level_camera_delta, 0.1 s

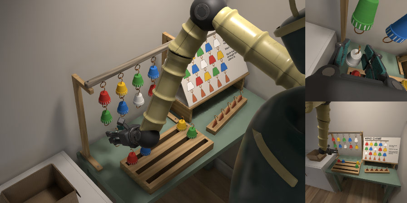R -137 1202 1181, -54 58 61, 75 0 67, 44. Camera 1403, 0 66 75, 100 -1 0

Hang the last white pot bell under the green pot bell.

R480500511500500500491
